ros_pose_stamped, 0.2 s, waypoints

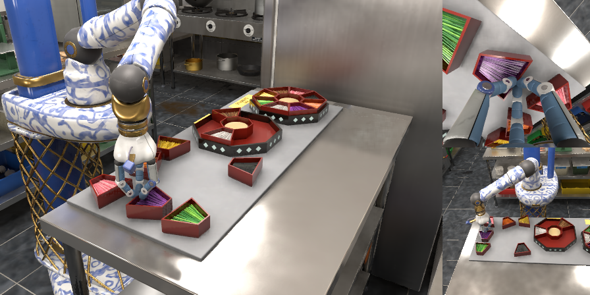R 500 -285 53, -1 0 -100, -100 -8 1, 0, tips 0 -7 146, 4 5 145, -5 5 144. Base. Camera 1044 -851 549, -45 77 -45, 86 51 0
pose: {position: {x: 0.5002, y: -0.2848, z: 0.0534}, orientation: {x: 0.735, y: -0.679, z: -0.001, w: 0.003}}
gripper: {position: 0.0000}
thumb: {thumb_x: 0.0000, thumb_y: -0.0073, thumb_z: 0.1461}
index: {index_x: 0.0044, index_y: 0.0052, index_z: 0.1454}
middle: {middle_x: -0.0053, middle_y: 0.0053, middle_z: 0.1444}
base: {forward: 0.0000, left: 0.0000, turn_left: 0.000}

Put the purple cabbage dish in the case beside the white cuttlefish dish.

pose: {position: {x: 0.5005, y: -0.2849, z: 0.0792}, orientation: {x: 0.735, y: -0.679, z: -0.001, w: 0.003}}
gripper: {position: 0.0413}
thumb: {thumb_x: 0.0000, thumb_y: 0.0230, thumb_z: 0.1236}
index: {index_x: -0.0279, index_y: -0.0161, index_z: 0.1109}
middle: {middle_x: 0.0270, middle_y: -0.0149, middle_z: 0.1126}
base: {forward: 0.0000, left: 0.0001, turn_left: 0.000}
